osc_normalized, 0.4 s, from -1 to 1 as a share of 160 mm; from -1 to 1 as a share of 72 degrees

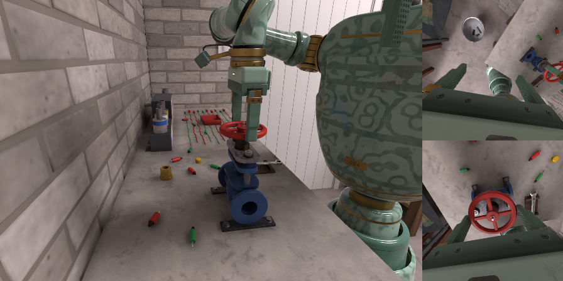R 497 -69 199, 1 0 -100, -35 -94 0, 99. L 513 231 356, 0 0 -100, 0 -100 0, 110. Base. Camera 771 288 334, -45 -82 -35, -88 48 0

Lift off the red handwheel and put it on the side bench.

[-0.005, 0.000, 0.078, 0.000, 0.000, 0.000, -0.60, 0.000, 0.000, 0.000, 0.000, 0.000, 0.000, -1.00, 0.000, 0.000, 0.000]
